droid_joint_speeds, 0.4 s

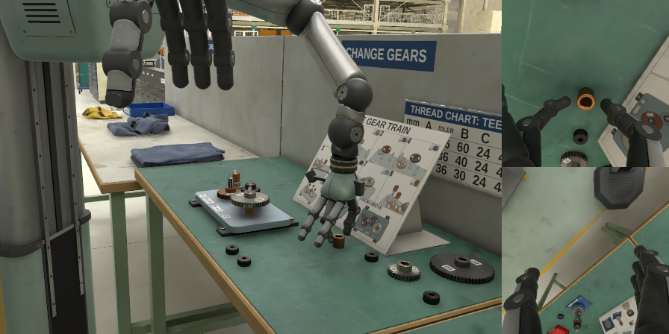R joints -5 122 11 129 -72 27 48, 376 -397 422, 0 0 -100, 0 100 0, 126, tips 0 -75 145, 23 74 147, 0 74 147, -23 74 147. L joints 74 45 -117 93 -53 -13 16, 460 285 35, 0 1 -100, 51 86 1, 41, tips 0 30 145, 23 -102 129, 0 -28 147, -23 -103 129. Torso joints 937. Base. Camera 553 -763 450, -27 93 -25, 96 28 2

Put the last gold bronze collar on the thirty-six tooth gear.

[0.00, 0.00, 0.00, 0.00, 0.00, 0.00, 0.00, 0.00, 0.000, 0.000, 0.000, 0.000, 0.000, 0.000, 0.000, 0.000, 0.000, 0.000, 0.000, 0.000, -0.05, -0.03, 0.00, -0.06, 0.04, 0.00, -0.03, 0.89, 0.000, -0.027, -0.006, 0.000, 0.005, 0.005, 0.000, 0.039, -0.010, 0.000, 0.005, 0.005, 0.000, 0.000, 0.000, 0.000]
